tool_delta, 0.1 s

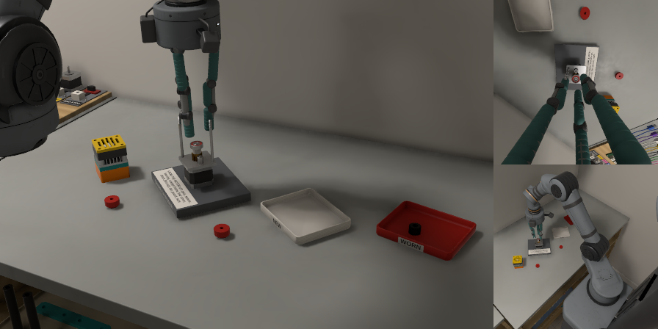R -97 407 949, 0 100 0, -37 0 -93, 29. Base. Camera 535, -1 46 89, 100 3 0

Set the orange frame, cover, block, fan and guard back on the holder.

R497500458499501500540 B500500500
